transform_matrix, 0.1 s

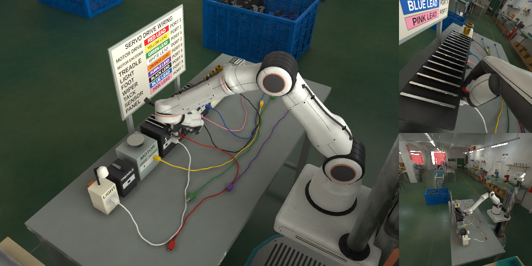R 694 -13 75, 23 -4 -97, -16 -99 0, 4, tips 19 49 175, 22 84 178, 9 64 89, -14 61 80, -31 59 72. Base. Camera 20 879 1095, 40 -62 -67, -84 -54 -1
matrix: 0.961 -0.159 0.228 0.694 -0.155 -0.987 -0.036 -0.013 0.231 0.000 -0.973 0.075; gripper: 0.004; thumb: 0.019 0.049 0.175; index: 0.022 0.084 0.178; middle: 0.009 0.064 0.089; ring: -0.014 0.061 0.080; little: -0.031 0.059 0.072
base: 0.000 0.000 0.000

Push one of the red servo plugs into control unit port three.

matrix: 0.960 -0.160 0.229 0.692 -0.155 -0.987 -0.037 -0.015 0.232 0.000 -0.973 0.086; gripper: 0.006; thumb: 0.019 0.047 0.175; index: 0.021 0.087 0.178; ring: -0.014 0.062 0.079; little: -0.030 0.059 0.072
